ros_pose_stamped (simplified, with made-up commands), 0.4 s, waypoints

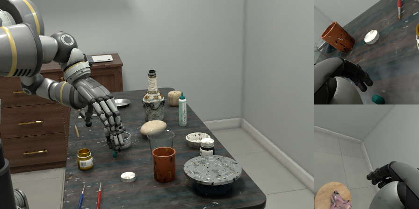R 598 7 1059, 0 0 -100, 100 0 0, 81, tips 13 -10 103, 18 89 104, 3 90 105, -11 90 102, -24 88 86. L 311 353 786, 0 0 -100, -97 24 0, 30, tips 13 -18 104, 20 -61 105, 5 -61 105, -8 -34 55, -18 -33 50. Camera 1202 -620 1384, -55 78 -31, 82 56 -4
right_pose: {position: {x: 0.5977, y: 0.0073, z: 1.0595}, orientation: {x: -0.708, y: -0.707, z: 0.000, w: 0.000}}
right_gripper: {position: 0.0806}
right_thumb: {thumb_x: 0.0125, thumb_y: -0.0103, thumb_z: 0.1033}
right_index: {index_x: 0.0178, index_y: 0.0890, index_z: 0.1043}
right_middle: {middle_x: 0.0033, middle_y: 0.0896, middle_z: 0.1053}
right_ring: {ring_x: -0.0106, ring_y: 0.0899, ring_z: 0.1022}
right_little: {little_x: -0.0237, little_y: 0.0878, little_z: 0.0858}
left_pose: {position: {x: 0.3111, y: 0.3532, z: 0.7858}, orientation: {x: 0.616, y: -0.788, z: 0.000, w: 0.000}}
left_gripper: {position: 0.0302}
left_thumb: {thumb_x: 0.0126, thumb_y: -0.0184, thumb_z: 0.1043}
left_index: {index_x: 0.0197, index_y: -0.0614, index_z: 0.1051}
left_middle: {middle_x: 0.0051, middle_y: -0.0611, middle_z: 0.1051}
left_ring: {ring_x: -0.0085, ring_y: -0.0342, ring_z: 0.0554}
left_little: {little_x: -0.0180, little_y: -0.0332, little_z: 0.0504}

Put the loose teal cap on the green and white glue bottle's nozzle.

right_pose: {position: {x: 0.5977, y: 0.0073, z: 1.0596}, orientation: {x: -0.708, y: -0.707, z: 0.000, w: 0.000}}
left_pose: {position: {x: 0.3110, y: 0.3531, z: 0.7695}, orientation: {x: 0.620, y: -0.785, z: 0.001, w: 0.000}}
left_gripper: {position: 0.0189}
left_thumb: {thumb_x: 0.0126, thumb_y: -0.0223, thumb_z: 0.1043}
left_index: {index_x: 0.0197, index_y: -0.0550, index_z: 0.1051}
left_middle: {middle_x: 0.0051, middle_y: -0.0529, middle_z: 0.1051}
left_ring: {ring_x: -0.0086, ring_y: -0.0333, ring_z: 0.0551}
left_little: {little_x: -0.0176, little_y: -0.0334, little_z: 0.0496}
